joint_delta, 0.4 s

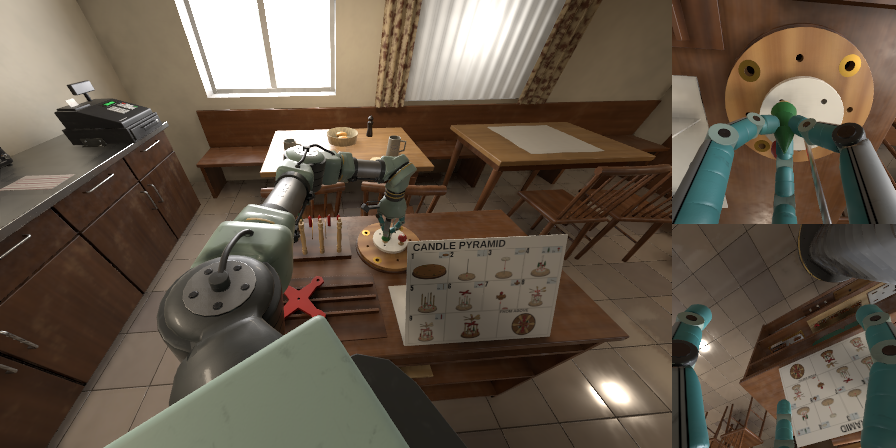R joints 105 45 -75 116 -120 138 114, 402 -204 391, 0 0 -100, 0 100 0, 142, tips 0 -82 147, 71 41 147, -71 41 147. L joints 83 56 -96 74 -119 91 85, 547 451 126, 3 1 -100, -7 100 1, 11, tips 0 14 146, 12 -7 146, -12 -6 146. Torso joints 448. Base. Head 56 41. Camera 73 71 671, 42 62 -66, 83 -56 0

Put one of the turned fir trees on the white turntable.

L487500506498507488501489t500490495i489507494m511508493 B500500500 E499500
